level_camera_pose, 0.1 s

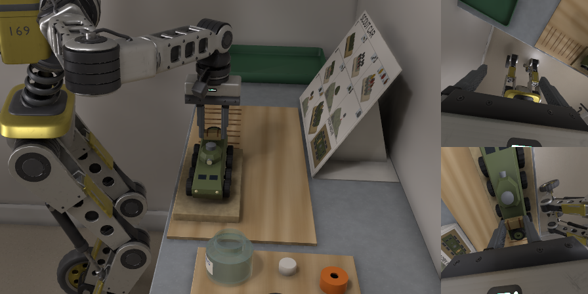R -9 548 1023, 0 100 0, -100 0 6, 36. L -112 321 1489, 0 100 0, 16 0 -99, 110. Base. Camera 662, 1 50 87, 100 -1 0
R498637506500600500400500506036 L472580622500600500516500401110 B500500500

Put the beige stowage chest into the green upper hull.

R498637506500600500400500506029
